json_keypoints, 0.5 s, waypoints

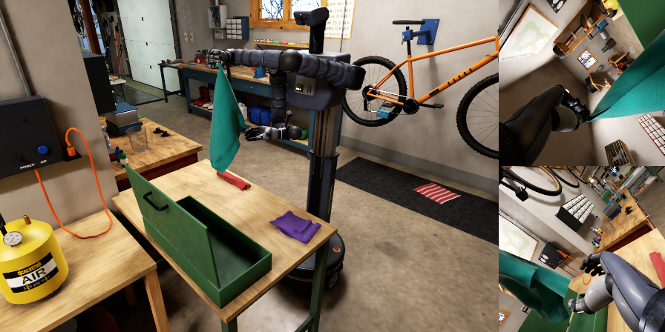R 452 -46 385, 100 0 0, 0 -100 0, 65, tips 15 7 124, 21 87 125, 4 87 125, -13 87 122, -28 89 109. L 612 -64 730, 40 91 7, -92 40 0, 0, tips 15 -48 123, 24 -55 127, 3 -45 124, -12 -47 122, -28 -49 109. Base. Camera 1371 953 926, -59 -66 -46, -74 68 -2
{"right": {"points": [331.6, -46.2, 384.5, 451.7, -3.8, 384.4, 451.6, -88.8, 384.8], "thumb": [14.9, 6.9, 124.5], "index": [21.2, 86.8, 125.3], "middle": [3.9, 87.0, 125.0], "ring": [-13.0, 87.3, 121.9], "little": [-27.5, 89.3, 109.0]}, "left": {"points": [563.6, -173.7, 721.3, 602.6, -60.1, 730.1, 620.9, -68.1, 730.1], "thumb": [14.9, -47.8, 123.0], "index": [23.7, -54.7, 127.0], "middle": [2.9, -45.1, 124.1], "ring": [-12.3, -46.6, 121.9], "little": [-27.6, -48.9, 109.0]}, "base": [0.0, 0.0, 0.000]}

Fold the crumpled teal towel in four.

{"right": {"points": [367.9, -54.0, 382.8, 490.0, -7.6, 382.8, 485.5, -111.0, 383.2], "thumb": [15.2, -2.7, 124.5], "index": [21.3, 96.2, 125.4], "middle": [3.9, 96.2, 125.0], "ring": [-12.0, 97.0, 122.0], "little": [-27.7, 97.7, 106.0]}, "left": {"points": [563.4, -173.4, 721.1, 602.3, -59.8, 730.0, 620.6, -67.8, 730.0], "thumb": [19.2, -73.3, 108.4], "index": [18.7, -31.1, 116.2], "middle": [4.7, -39.0, 121.1], "ring": [-12.3, -47.4, 121.9]}}
